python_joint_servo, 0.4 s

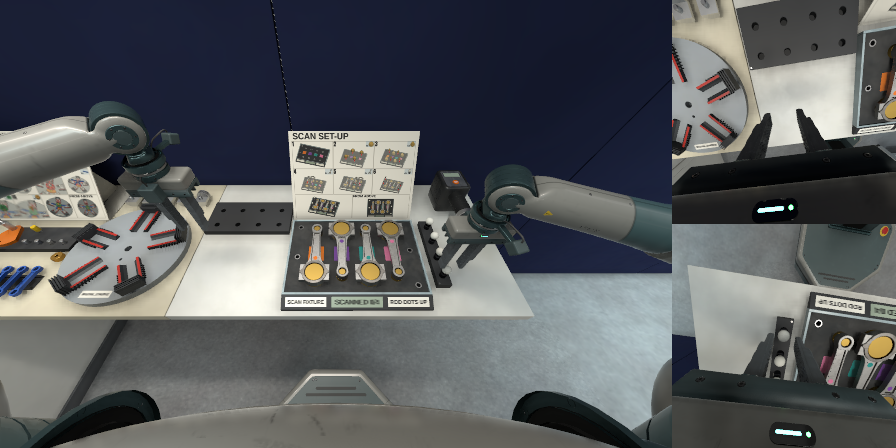R joints 70 64 -77 132 -100 92 67, 439 -311 72, 0 0 -100, 0 100 0, 38. L joints 87 66 -84 119 91 -94 -127, 504 372 154, 0 0 -100, 0 -100 0, 46. Torso joints 702. Base. Head 0 50. Camera 132 0 602, 64 0 -77, 0 -100 0
right.servo_j([1.213, 1.114, -1.345, 2.307, -1.750, 1.600, 1.170])
right.gripper.move(0.038)
left.servo_j([1.526, 1.160, -1.465, 2.080, 1.584, -1.635, -2.222])
left.gripper.move(0.046)
torso.move(0.702)
base.move(0.000, 0.000, 0.000)
head.move(0.001, 0.871)

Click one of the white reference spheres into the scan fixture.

right.servo_j([1.180, 1.112, -1.395, 2.292, -1.814, 1.550, 1.166])
left.servo_j([1.527, 1.161, -1.464, 2.080, 1.585, -1.636, -2.223])
head.move(-0.001, 0.872)
